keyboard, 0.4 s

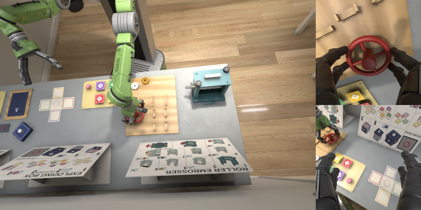R -582 652 398, 36 62 -70, -87 -5 -49, 126, tips 18 -74 147, 18 74 147, -18 74 147, -18 -74 147. L -217 874 274, 0 100 0, -39 0 -92, 81, tips 19 50 147, 18 -47 146, -18 -49 146, -18 50 146. Base. Camera 918, -11 94 34, 99 12 0

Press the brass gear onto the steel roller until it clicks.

L> a1 f1 x14 thumb 1 26 5 index 0 -38 13 middle 0 -38 13 ring 0 40 14
